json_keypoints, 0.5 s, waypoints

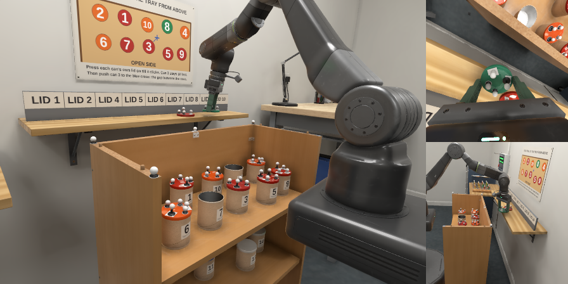R 696 -183 295, 15 9 -98, -53 85 0, 70. Base. Camera -37 589 390, 66 -72 -22, -73 -68 4
{"arm": {"points": [678.1, -194.4, 412.8, 720.2, -221.4, 294.7, 672.2, -144.8, 294.7]}, "base": [0.0, 0.0, 0.000]}

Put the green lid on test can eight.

{"arm": {"points": [544.1, -168.8, 400.0, 585.0, -194.5, 281.8, 538.7, -120.7, 281.9]}, "base": [0.0, 0.2, 0.000]}
